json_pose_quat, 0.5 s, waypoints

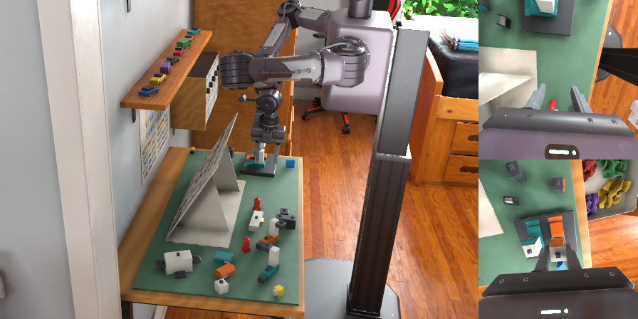R 348 -177 115, 0 0 -100, -4 -100 0, 27. L 297 49 139, 0 0 -100, -100 -5 0, 51. Base. Camera 94 1689 954, 16 -88 -45, -98 -20 4
{"right": {"position": [0.348, -0.177, 0.115], "rotation": [0.001, 1.000, -0.020, 0.000], "gripper": 0.027}, "left": {"position": [0.297, 0.049, 0.139], "rotation": [0.000, -0.725, 0.689, 0.002], "gripper": 0.051}, "base": [0.000, 0.000, 0.000]}

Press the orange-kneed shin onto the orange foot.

{"right": {"position": [0.345, -0.178, 0.097], "rotation": [0.000, 1.000, 0.024, -0.002], "gripper": 0.022}, "left": {"rotation": [-0.001, -0.722, 0.692, 0.000]}}
